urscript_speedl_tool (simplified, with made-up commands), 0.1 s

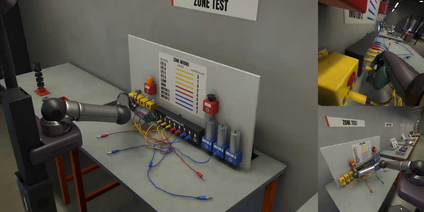R -53 1026 1845, 54 84 8, 59 -31 -75, 1, tips 17 35 106, 19 56 108, 7 45 63, -10 44 56, -22 42 51. Base. Camera 1077, -1 45 89, 100 2 0

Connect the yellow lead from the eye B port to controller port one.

speedl(in_tool([0.020, 0.000, 0.008, 0.00, 0.00, 0.00]), a=5)
rq_move(255)
set_thumb([0.000, 0.000, 0.000])
set_index([0.000, 0.000, 0.000])
set_middle([0.000, 0.000, 0.000])
set_ring([0.000, 0.000, 0.000])
set_little([0.000, 0.000, 0.000])
set_base([0.000, 0.000, 0.00])
